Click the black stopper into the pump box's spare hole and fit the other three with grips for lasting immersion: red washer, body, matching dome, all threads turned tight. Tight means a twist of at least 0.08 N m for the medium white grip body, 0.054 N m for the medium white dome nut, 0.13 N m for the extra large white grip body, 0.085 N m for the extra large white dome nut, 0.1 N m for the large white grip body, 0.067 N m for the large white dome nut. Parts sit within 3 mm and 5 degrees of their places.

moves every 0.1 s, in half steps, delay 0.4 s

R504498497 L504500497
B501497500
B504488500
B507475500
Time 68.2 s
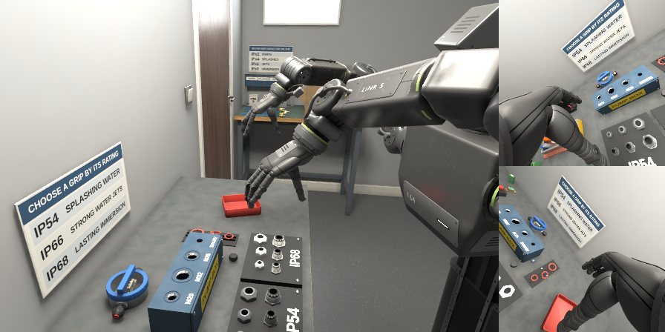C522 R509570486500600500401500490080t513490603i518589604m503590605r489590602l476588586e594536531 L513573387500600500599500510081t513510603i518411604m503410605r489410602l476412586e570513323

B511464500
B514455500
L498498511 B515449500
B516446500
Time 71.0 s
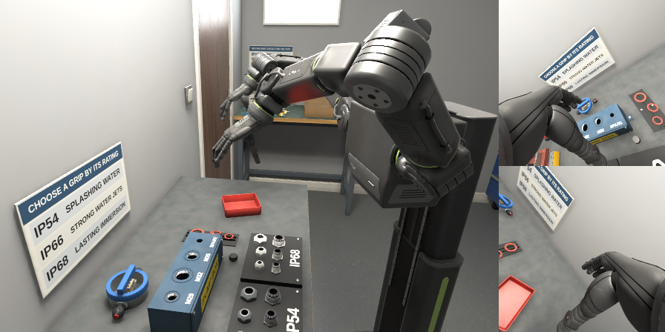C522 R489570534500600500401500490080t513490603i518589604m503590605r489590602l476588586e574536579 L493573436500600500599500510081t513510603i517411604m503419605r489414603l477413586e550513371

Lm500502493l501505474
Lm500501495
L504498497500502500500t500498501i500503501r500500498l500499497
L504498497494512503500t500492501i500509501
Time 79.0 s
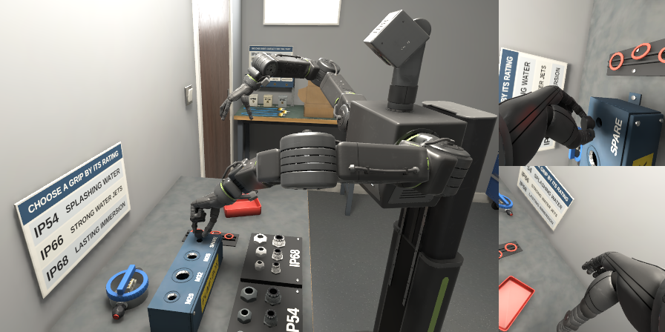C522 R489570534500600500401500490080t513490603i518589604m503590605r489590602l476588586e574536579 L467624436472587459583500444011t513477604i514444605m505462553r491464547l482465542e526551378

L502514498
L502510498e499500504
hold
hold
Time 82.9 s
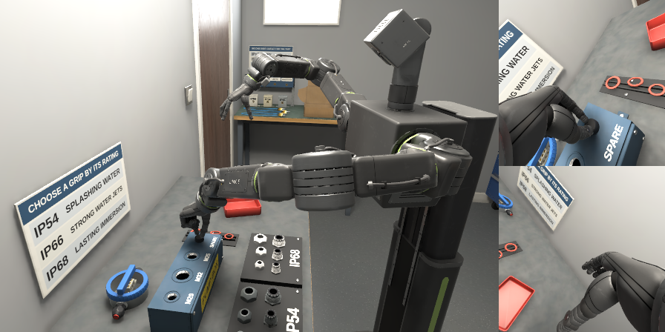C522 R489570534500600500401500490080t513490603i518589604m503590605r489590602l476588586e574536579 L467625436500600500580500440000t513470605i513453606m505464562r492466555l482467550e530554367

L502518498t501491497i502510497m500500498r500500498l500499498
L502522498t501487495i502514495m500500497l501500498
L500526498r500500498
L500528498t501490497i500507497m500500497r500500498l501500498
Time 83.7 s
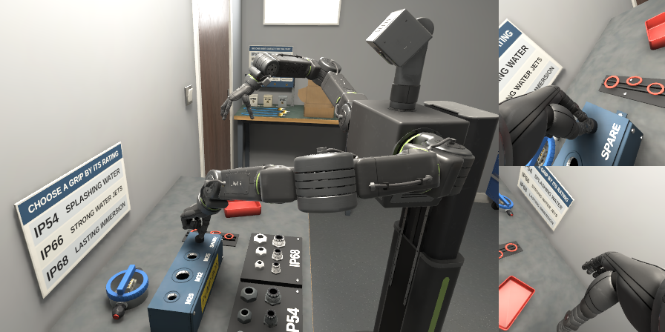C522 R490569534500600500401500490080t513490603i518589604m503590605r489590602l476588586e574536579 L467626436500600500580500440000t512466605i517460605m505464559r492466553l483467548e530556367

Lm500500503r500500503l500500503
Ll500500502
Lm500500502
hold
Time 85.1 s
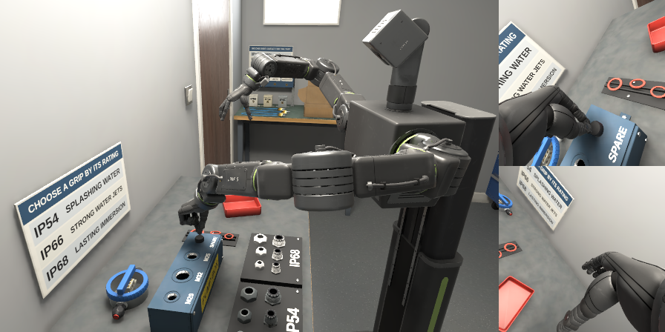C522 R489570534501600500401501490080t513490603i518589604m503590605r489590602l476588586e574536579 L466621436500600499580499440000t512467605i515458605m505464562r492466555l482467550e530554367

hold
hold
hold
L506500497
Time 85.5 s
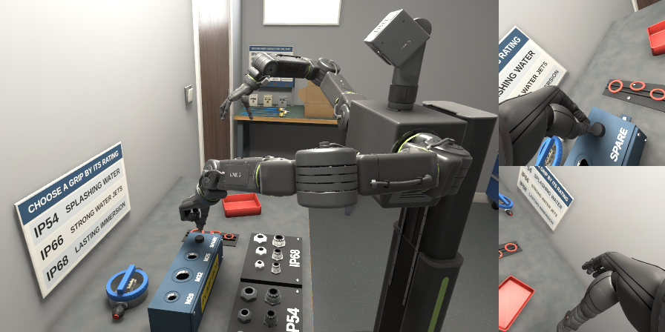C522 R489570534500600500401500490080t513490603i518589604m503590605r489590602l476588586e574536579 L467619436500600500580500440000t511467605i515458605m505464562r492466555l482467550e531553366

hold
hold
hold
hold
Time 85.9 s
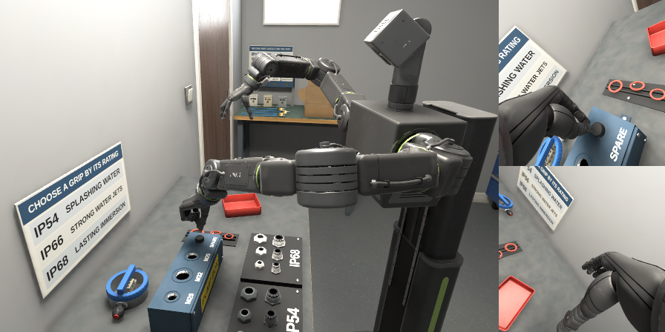C522 R490570534500600500401500490080t513490603i518589604m503590605r489590602l476588586e574536579 L467619436500600500580500440000t511467605i515458605m505464562r492466555l482467550e531553366

Lt501497499i500498500
Lt500506501i498487503
Lt500522502i498471503
Lt501533500i498461500
Lt502535498i500464497
Lt501526496i500478496
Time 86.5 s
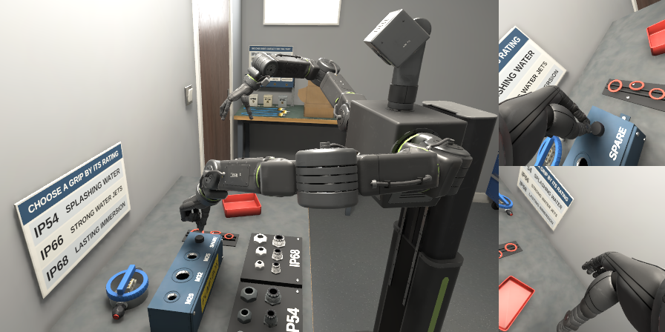C522 R489570534500600500401500490080t513490603i518589604m503590605r489590602l476588586e574536579 L467619436500600500580500440000t511468605i514457606m505464562r492466555l482467550e531553366

Li500487497
hold
hold
hold
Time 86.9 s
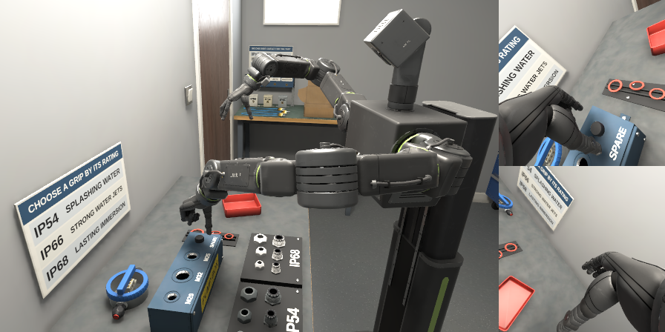C522 R489570534500600500401500490080t513490603i518589604m503590605r489590602l476588586e574536579 L467619436500600500580500440051t513504605i513417606m505464562r492466555l482467550e531553366

hold
L502498500500516500500t500493501i500504501
L504496501500532500500t500489498i500509498
L504496501502542502500t500485492i500512491
L507498505502546502500t500486487i500509489
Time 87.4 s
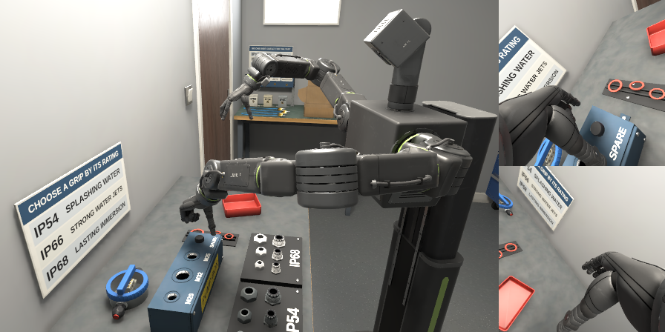C522 R489570534500600500401500490080t513490603i518589604m503590605r489590602l476588586e574536579 L467619436500600500580500440059t513510603i513413604m505464562r492466555l482467550e531553366

L516506521500546500500t500490489i500509488
L526516540500548500500t500491493i500510493e484530523
L541532566500548500500t500499500i500502500
L550546584500548500500t500501499i500499499
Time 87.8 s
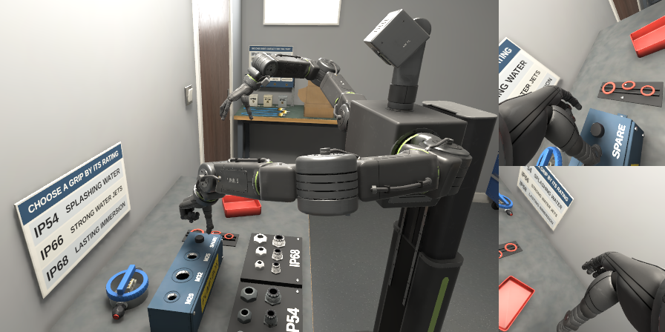C522 R489570534500600500401500490080t513490603i518589604m503590605r489590602l476588586e574536579 L468619436500600500566500424037t513494597i513427598m505464562r492466555l482467550e531556365

L558560593502546500500t500497499i500502499
L558564593502546502500i501506497
L552564584502546502500t500497499i500499499
L546560571500546500500t500499500i500501500
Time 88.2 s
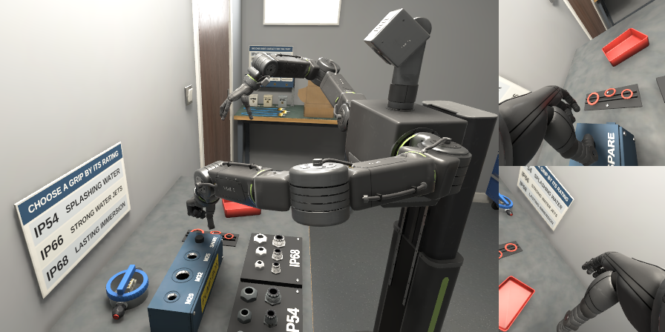C522 R489570534500600500401500490080t513490603i518589604m503590605r489590602l476588586e574536579 L472623444500600500544500410027t513488592i513433593m505464562r492466555l482467550e529560368

L531550549500546500500t500499500i500502500
L520536529502544500500t501500500i500502500
L510520512502532500500t500499500i500502500e497526529
Li500499500
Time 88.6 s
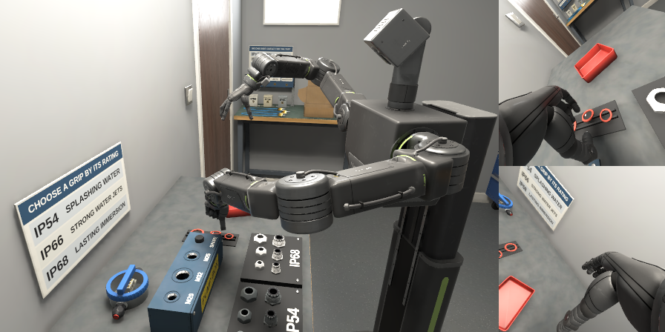C522 R489570534500600500401500490080t513490603i518589604m503590605r489590602l476588586e574536579 L482635462500600500514500401024t513486590i513434591m505464562r492466555l482467550e525572380

hold
hold
Lt500501500
Li500501500
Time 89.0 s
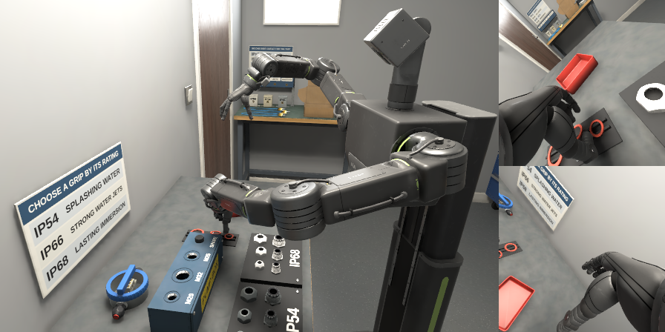C522 R489570534500600500401500490080t513490603i518589604m503590605r489590602l476588586e574536579 L484640466500600500493500400022t513485590i513437591m505464562r492466555l482467550e524578386

hold
hold
L500498498
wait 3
L506514497t501498500i500502500
L506528497
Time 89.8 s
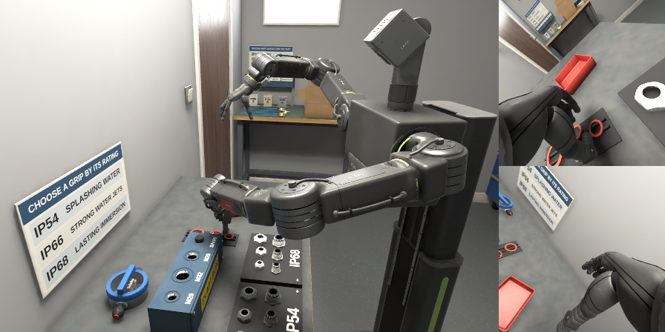C522 R489570534500600500401500490080t513490603i518589604m503590605r489590602l476588586e574536579 L484640466500600500493500400022t513485590i513437591m505464562r492466555l482467550e524578386

L506538497
L504536497t500498500i500502500
L504532497t500499500i500499500
L502524498i500499500
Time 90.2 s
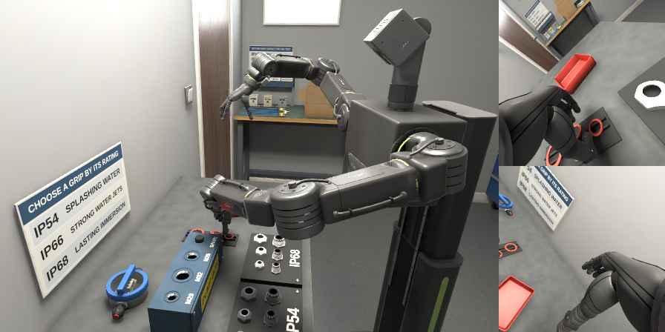C522 R489570534500600500401500490080t513490603i518589604m503590605r489590602l476588586e574536579 L484642465500600500493500400021t513484590i514438591m505464562r492466555l482467550e524578386

Li500499500
Lt500501500
hold
hold
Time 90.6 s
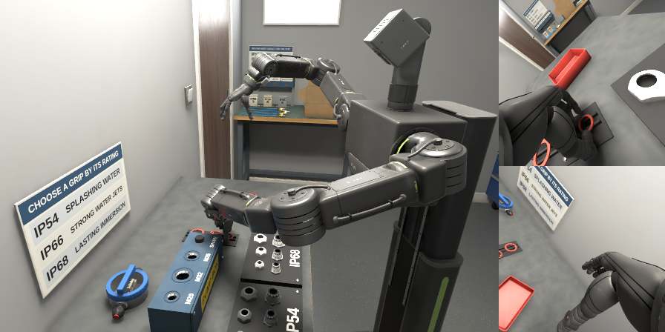C522 R489570534500600500401500490080t513490603i518589604m503590605r489590602l476588586e574536579 L485649465500600500493500400019t514482590i514438591m505464562r492466555l482467550e525583387

Lt501495500i501505500
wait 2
Lt500499500i500503500
Lt500501499i500502499m500500499
L504500499t500500499i500503499m500500497r500500498l500500498
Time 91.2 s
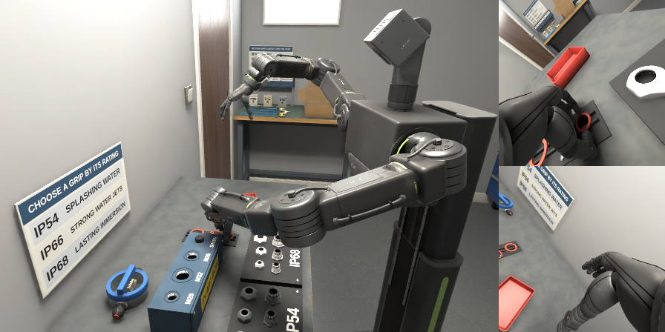C522 R489570534500600500401500490080t513490603i518589604m503590605r489590602l476588586e574536579 L484649465500600500493500400019t514483590i514439591m505464562r492466555l482467550e525584387

L504488497500498502500t500497499i500504499
L503466495500494502500m500500497r500500498
L497438486500488500500m500500497r500500498l501500498e494452477
L495414472500486500500t500496499i500503499r500500498e495438464
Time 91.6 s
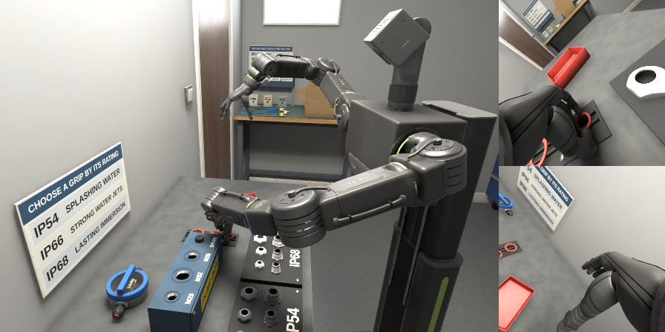C522 R489570534500600500401500490080t513490603i518589604m503590605r489590602l476588586e574536579 L484649465500600500493500400014t514480591i514443592m505464562r492466555l482467550e525584387

L489404451500484500500m500500498r500500498l501500498
L481408430500484500500i501504499m500499498r500500498
L475420409500482500500r500499498l500499499
L471438396500482498500
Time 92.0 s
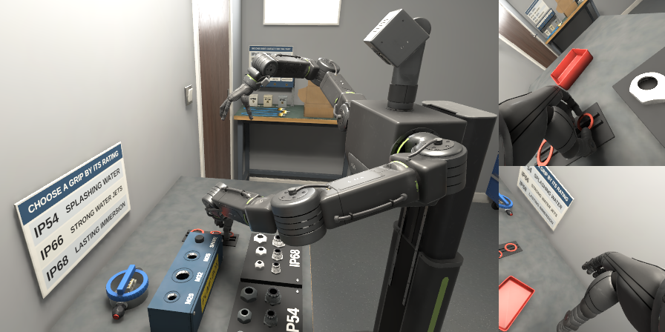C522 R489570534500600500401500490080t513490603i518589604m503590605r489590602l476588586e574536579 L484645465499600500496500400013t514479590i514444591m505463559r492466553l482467548e525580385

L467452386500482498500
L466466382500484500500e530486442
L466476380500484500500e529488448
L465484378500482500500e530494452
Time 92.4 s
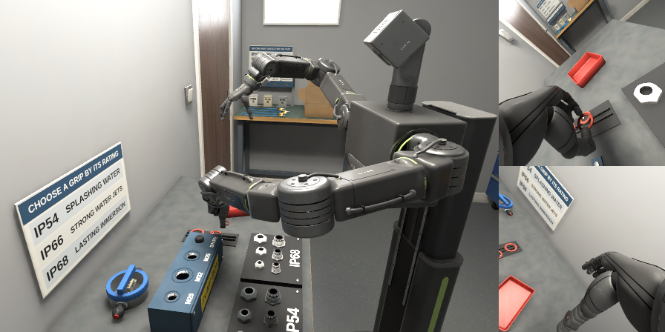C522 R489570534500600500401500490080t513490603i518589604m503590605r489590602l476588586e574536579 L480627452499600500508500400013t514478591i515444592m505463556r492466550l482466545e528569371

L465492378500482500500e529498458
L465498376500482500500
L465504376498484500500
L465510378498482500500
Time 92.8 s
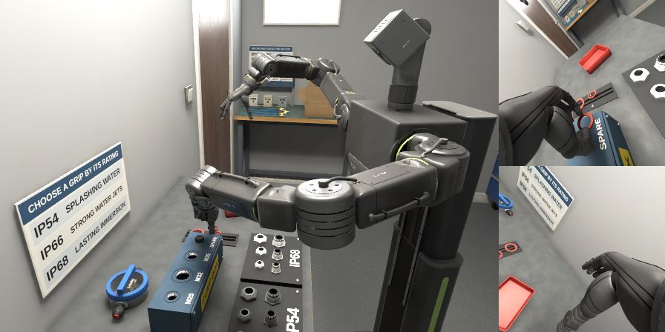C522 R489570534500600500401500490080t513490603i518589604m503590605r489590602l476588586e574536579 L475622434499600500517500401013t514478591i515444592m505462556r492465550l482466545e532567363

L466514380498482500500
L466518384500482500500
L471522398500484500500
L476522417498482500500
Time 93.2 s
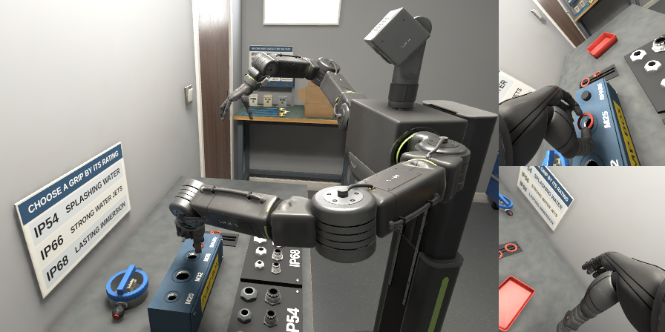C522 R489570534500600500401500490080t513490603i518589604m503590605r489590602l476588586e574536579 L468621412500600501527501404013t514478591i515444592m505462556r492465550l482466545e537567356

L486520444498482500500
L492514469498482502500e501500496
L497508486500486502500
hold
